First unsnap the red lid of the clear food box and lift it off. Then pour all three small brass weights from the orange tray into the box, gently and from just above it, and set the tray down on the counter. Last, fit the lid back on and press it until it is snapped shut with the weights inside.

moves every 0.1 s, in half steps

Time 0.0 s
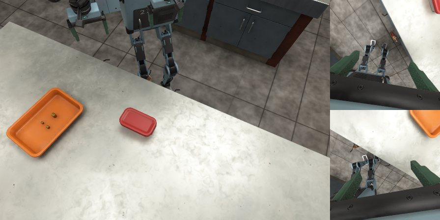C565 R427673416500600499405500469110e364632458 L502666428500600500405500468110e572625460

hold
hold
R500500500500502500500
R498502498500506498500
R498502498501510496500
R499502496501514496500
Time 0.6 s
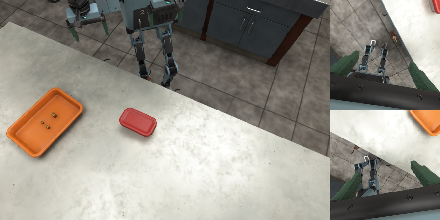C565 R427673416502600500404502473110e363632458 L503666428500600500405500468110e572625460

R497502495501518496500e495502507
R497504493499522494500
R497506493499526492500
R495506493502528490500e492510511
R495506491504532490500
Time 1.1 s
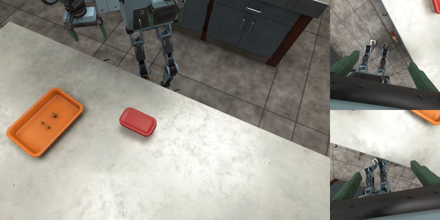C565 R426674414508600499401508494110e361635460 L502667428500600500405500468110e572625460

R496506489504536488500
R496508487504540487500e488514510
R494510487504542487500e490512513
R494508487506544487500e488516510
R496510485509548485500e487520508
